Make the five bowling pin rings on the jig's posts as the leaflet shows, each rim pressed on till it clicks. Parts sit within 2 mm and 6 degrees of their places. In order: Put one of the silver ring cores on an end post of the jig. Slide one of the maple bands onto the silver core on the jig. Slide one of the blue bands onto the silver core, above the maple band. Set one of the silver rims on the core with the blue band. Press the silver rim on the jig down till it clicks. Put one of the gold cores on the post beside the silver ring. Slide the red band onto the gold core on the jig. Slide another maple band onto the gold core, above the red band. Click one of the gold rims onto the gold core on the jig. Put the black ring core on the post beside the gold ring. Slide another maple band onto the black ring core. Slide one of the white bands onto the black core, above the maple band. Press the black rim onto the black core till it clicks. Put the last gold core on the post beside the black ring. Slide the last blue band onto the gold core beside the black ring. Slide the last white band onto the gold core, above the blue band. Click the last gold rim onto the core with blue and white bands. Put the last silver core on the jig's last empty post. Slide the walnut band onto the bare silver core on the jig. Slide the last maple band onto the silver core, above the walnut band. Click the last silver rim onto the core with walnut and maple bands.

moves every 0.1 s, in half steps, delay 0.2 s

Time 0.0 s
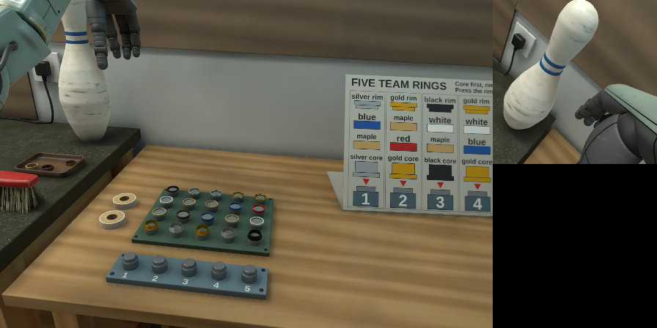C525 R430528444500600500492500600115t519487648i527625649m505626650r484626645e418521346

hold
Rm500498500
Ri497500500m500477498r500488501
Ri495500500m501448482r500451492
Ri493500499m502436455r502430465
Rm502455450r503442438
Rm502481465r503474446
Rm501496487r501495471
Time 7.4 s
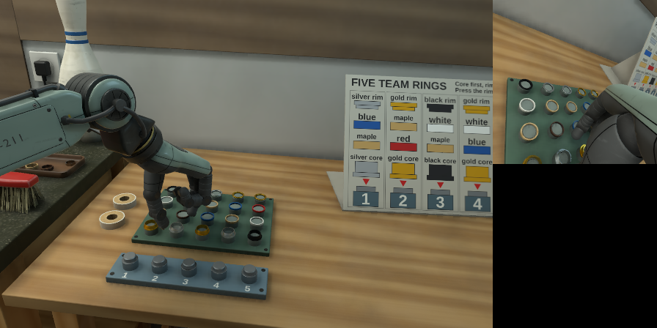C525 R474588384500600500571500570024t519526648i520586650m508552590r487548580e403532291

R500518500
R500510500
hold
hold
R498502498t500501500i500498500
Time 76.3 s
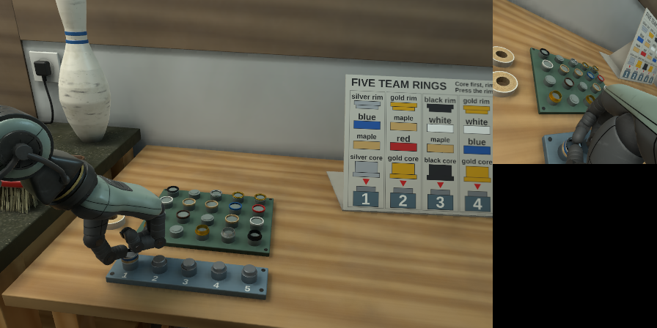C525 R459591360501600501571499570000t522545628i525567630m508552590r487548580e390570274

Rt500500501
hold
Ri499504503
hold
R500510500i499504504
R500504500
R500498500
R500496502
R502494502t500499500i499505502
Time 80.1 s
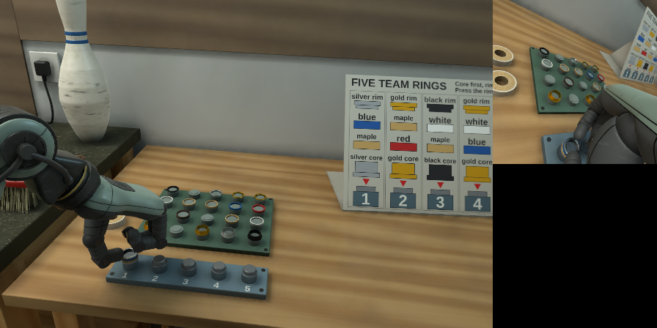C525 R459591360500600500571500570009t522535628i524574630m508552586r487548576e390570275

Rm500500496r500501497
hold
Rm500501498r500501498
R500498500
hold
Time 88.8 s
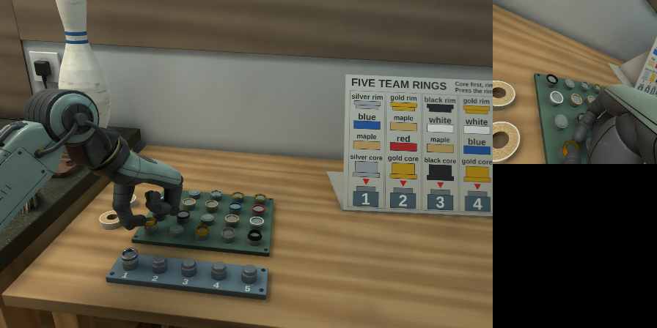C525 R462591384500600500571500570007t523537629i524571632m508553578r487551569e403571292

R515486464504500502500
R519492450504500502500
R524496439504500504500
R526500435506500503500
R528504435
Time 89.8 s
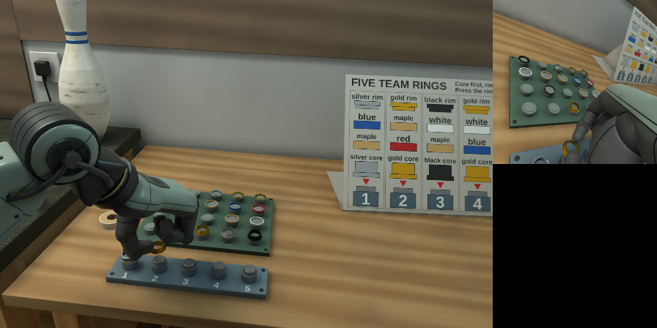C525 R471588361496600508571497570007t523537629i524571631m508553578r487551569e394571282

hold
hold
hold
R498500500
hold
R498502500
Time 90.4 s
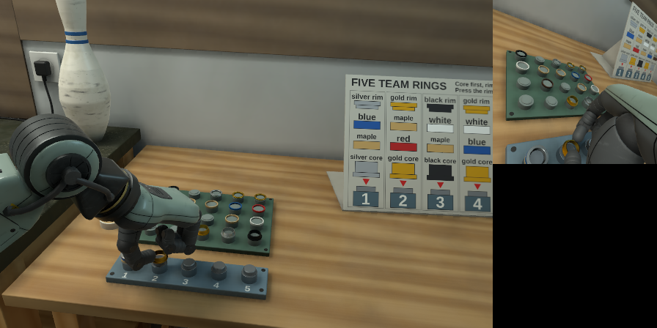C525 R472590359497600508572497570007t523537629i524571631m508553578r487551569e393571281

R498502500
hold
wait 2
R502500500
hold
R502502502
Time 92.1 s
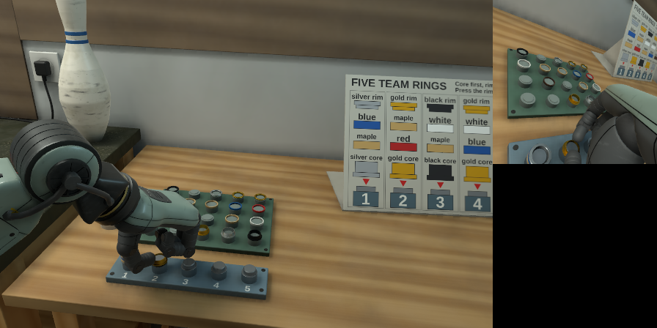C525 R471592359497600508572497570007t522537629i524571632m508553578r487551569e392571281

hold
hold
Rt500502499i500497498
Rt500500499i500501500
hold
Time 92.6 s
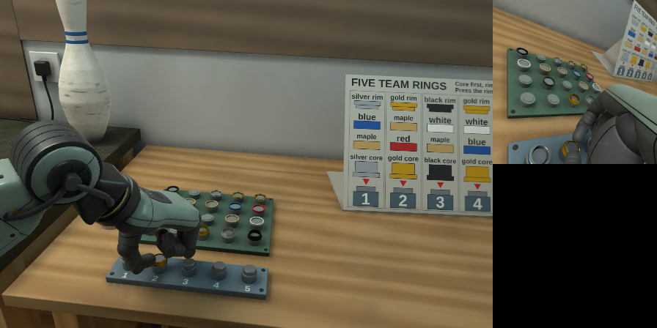C525 R472592359497600508572497570007t522536629i524570631m508553578r487551569e392571281

Rt500499500i500501500
Rt500498500i500502500
Rt500497500i499505500m500499503r500499503
Rt500495500i499508499m500499506r500499506
Rt500492502i499510500m500499508r500499507
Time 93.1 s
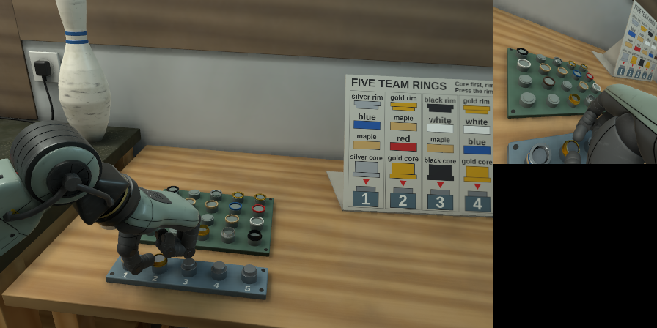C525 R471592359497600508572497570009t522535629i524572631m508553578r487550569e392571281

Rt500495500i499507499m500500507r500499506
Rt500498500m500500505r500499504
Rt500502499i500501500r500499503
Rr500500502
Rm500500501
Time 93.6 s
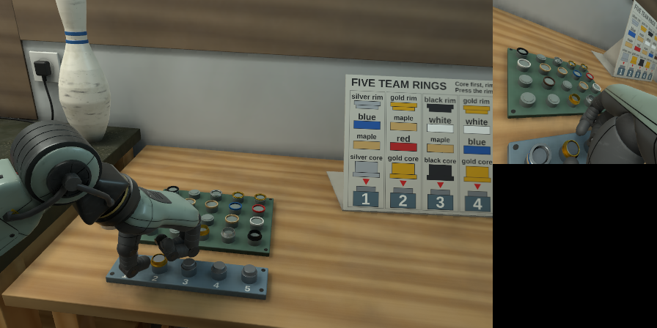C525 R471592359497600508572497570020t522529629i523583631m508552589r487548579e392571281

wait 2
R500492504
R503482508
R509480511
R516486517498498500500
R527490529
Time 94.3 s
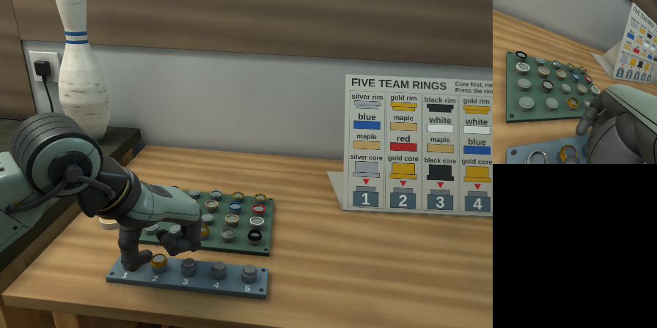C525 R472589360497600508572497569019t522530629i523583631m508552590r487548580e395571283

R536490539498500498500
R545490548496500498500
R552490557496500498500
R559492565
R565496568498500498500
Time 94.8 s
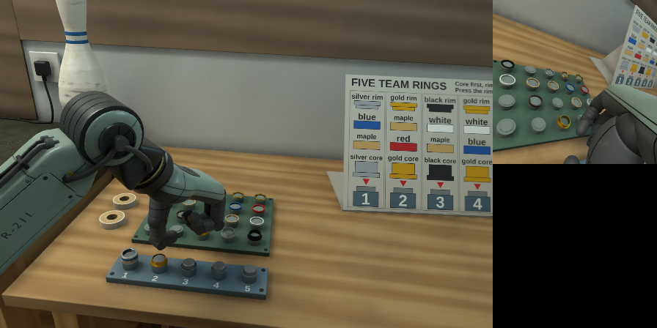C525 R483586372497600505571498570019t522530629i523583631m508552590r487548580e408571294

R565500572498500496500
R563502572498500496500
R561502568
R556502561498502496500
R547504552
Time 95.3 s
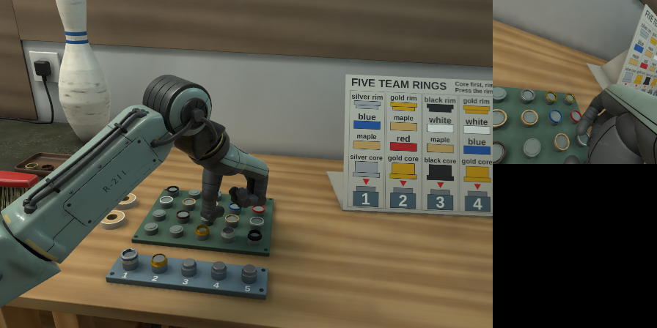C525 R501586391498600502571500570019t522530629i523583631m508552590r487548580e426565311

R538506542500500496500
R529508531
R520510522500500498500
R511514511500500498500
R504516504
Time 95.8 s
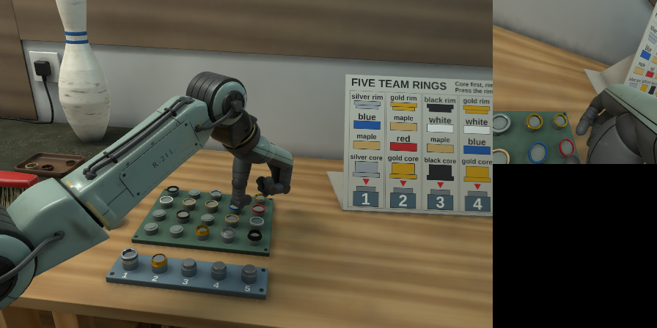C525 R511588401500600500571500570019t522530629i523583631m508552590r487548580e433561319

hold
R500502500
hold
hold
R500506498
R500514498
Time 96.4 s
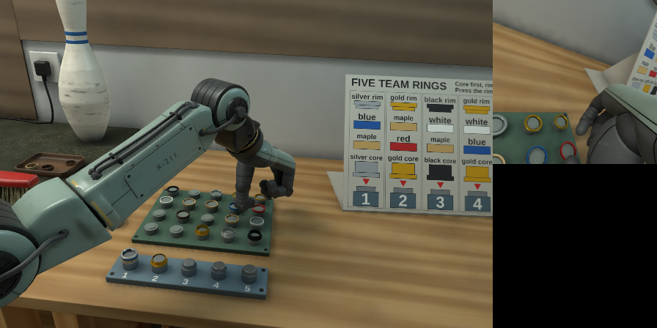C525 R512590402500600500571500570019t522530629i523583631m508552590r487548580e434560320

R500516498
R502514500
R502508500
hold
hold
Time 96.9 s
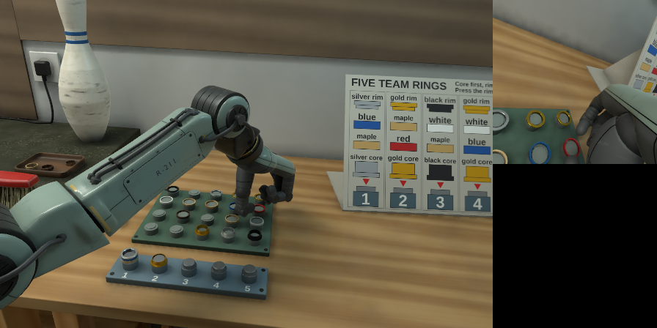C525 R512594402500600500571500570019t522530629i523583631m508552590r487548580e434561319

R498500500
Rt500501500i500498500
R498500500t500504500i500495500
Rt500504500i500495500
Rt500504500i501495500
Ri501495500
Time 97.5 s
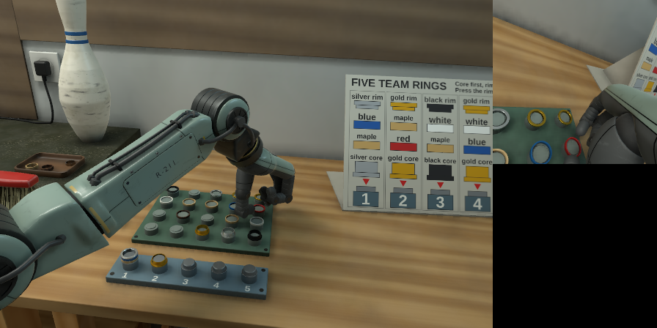C525 R512594402500600500571500570015t522532629i523580631m508552590r487548580e433561319

Rt500502500i501495500
Rt500502500i500495500
Rt500501500i500498500
Rt500501499i500498499m500500499r500500499
Rt501502498i501497497m500500496r500500496
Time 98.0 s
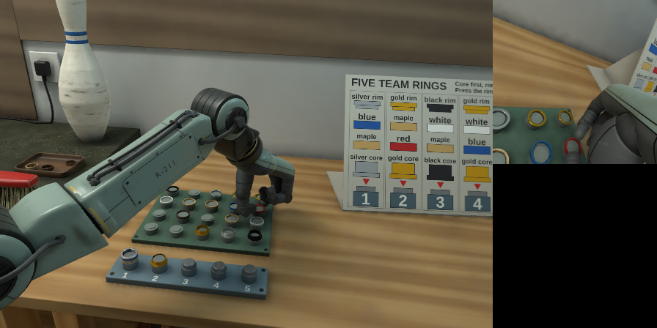C525 R512594402500600500571500570009t522535629i524574631m508552590r487548580e433561319

hold
Rt500504498i501495498m500500496r500500496
Rm500500496r500500497
Rm500500496r500500497
Rm500500496r500501497
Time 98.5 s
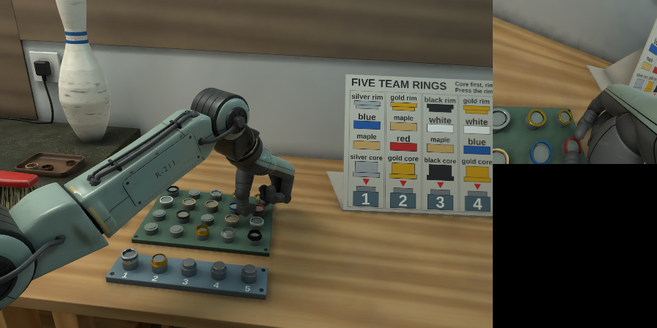C525 R512594402500600500571500570009t523535629i524574630m508552585r487549575e433561319

hold
R500496500m500501497r500501497
R500492500
R500490500
R500492500
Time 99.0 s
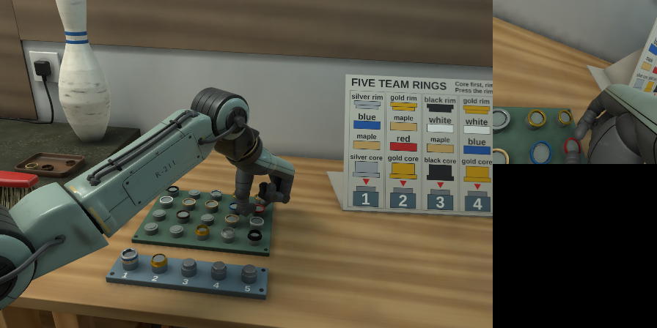C525 R512593402500600500571500570009t523535629i524574631m508553579r487550570e434561319

hold
R500498500
hold
hold
R498492498
R496484496
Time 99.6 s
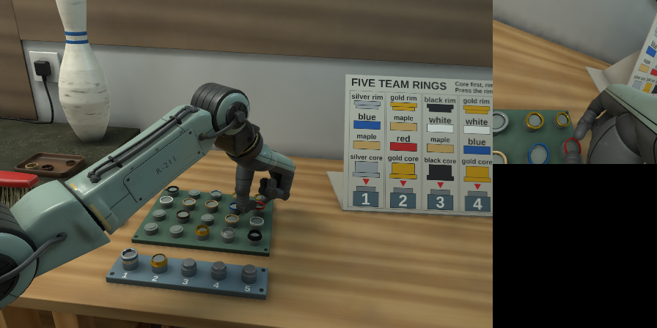C525 R512592402500600500571500570009t523536629i524574631m508553578r487550570e434560319

R489482491
R482486482
R473490471
R464492459
R455494450500500502500
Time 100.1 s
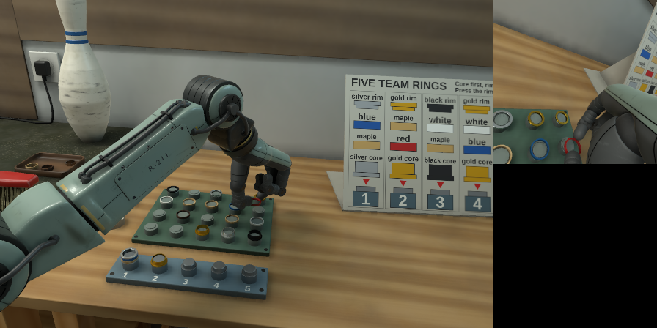C525 R509588399501600500571499570009t523536629i524574631m508553578r487550570e432561318

R448496443
R440496438
R435496434
R435498430500500502500
R435502430
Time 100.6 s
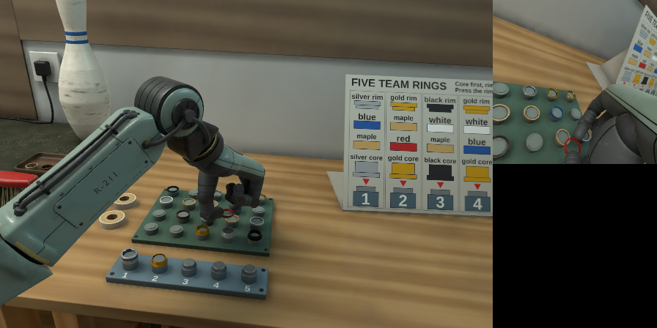C525 R495587384500600501572499570009t523536629i524574631m508553578r487550570e421567307

R437506434
R442508437
R450508447
R459506456500500502500
R471506467
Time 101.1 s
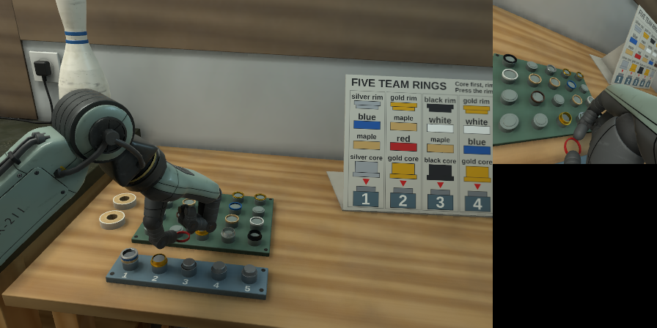C525 R476588365500600502572499570009t523536629i524574631m508553578r487550570e401571288

R480506476
R489508487
R493510495498500502500
R498508498
hold
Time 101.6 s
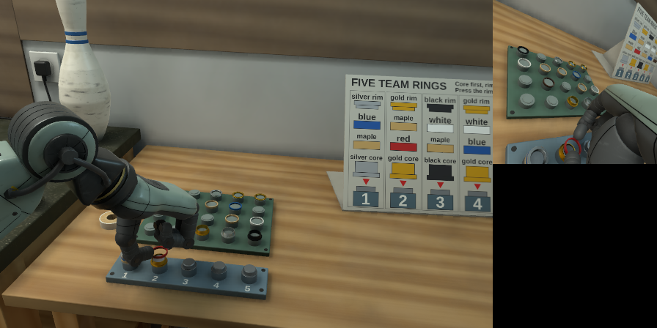C525 R471589359499600502572499570009t523536629i524574631m508553578r487550570e395571282

hold
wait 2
R502502500
R502504500
R500504500
hold
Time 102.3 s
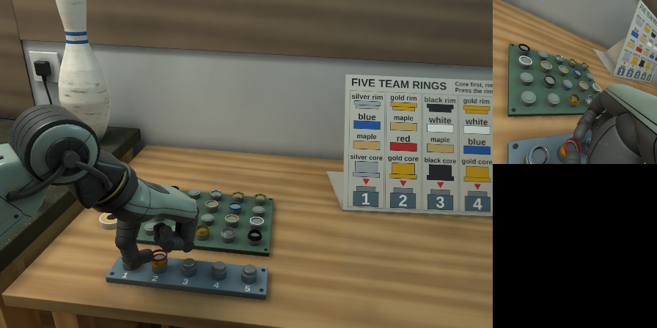C525 R471590359499600501572500570009t523536629i524574631m508553578r487550570e395571282

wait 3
R500502500
hold
R498504498
R498506498t499503499i501494498m500500499r500501500
R500506500
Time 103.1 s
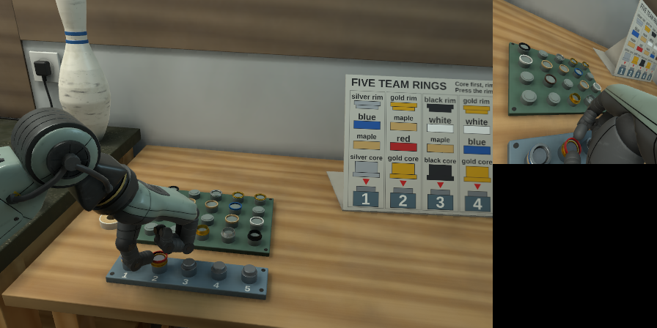C525 R471591359499600501572500570009t523536629i524574631m508553578r487550570e394571282

R500504500
hold
hold
Rt500503499i501496498
Rt500501499i500499499
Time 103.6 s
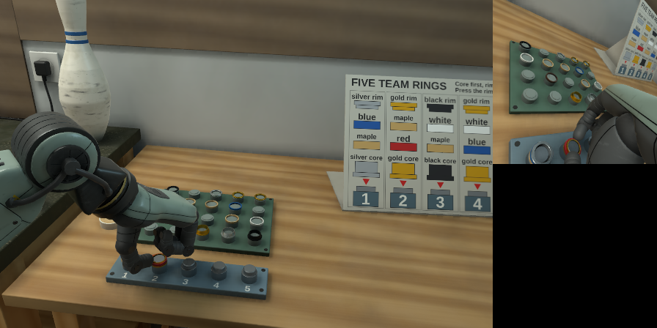C525 R471592359499600501572500570009t522535629i524574631m508553578r487551570e394571281

Rt500499500i500501500
hold
Rt500498500i500501500
Rt500497500i499504500m500499503r500499502
Rt500495500i499507500m500499507r500498506
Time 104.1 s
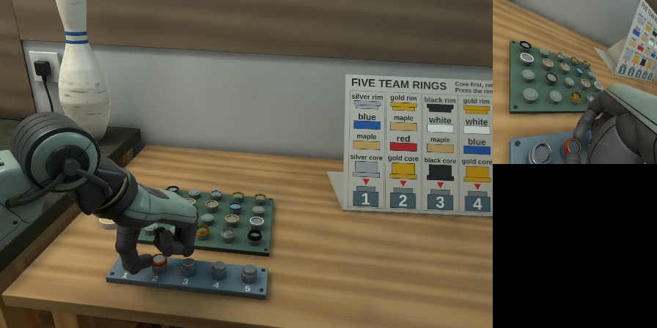C525 R471592359499600501572500570011t522534629i524575631m508553578r487551570e394571281

Rt500495500i499508499m500499508r500499507
Rt500497499i499505499m500500507r500499506
Rt500500499m500501505r500500504
Rt500501500
Rm500500502r500500502
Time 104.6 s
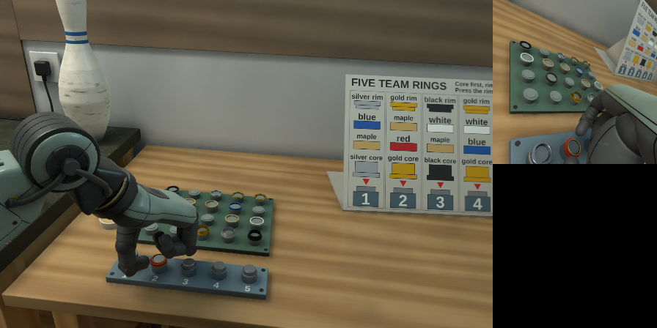C525 R471592359499600501572500570020t522529629i523583630m508552586r487549577e394571281

hold
hold
R500490502
R501480506
R502478516
R503482528
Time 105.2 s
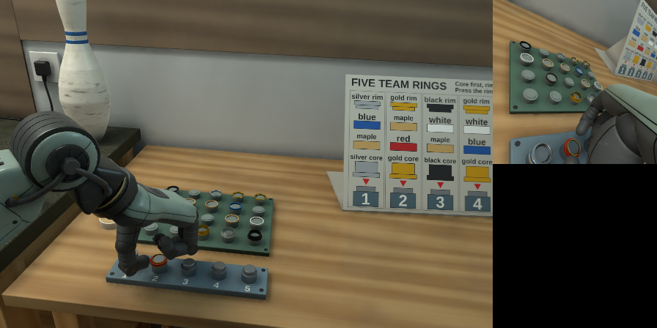C525 R471591359499600502572500570020t522529629i523583630m508552590r487549580e394571282

R504490540
R507494552
R507496566
R504496578500500498500
R504496584
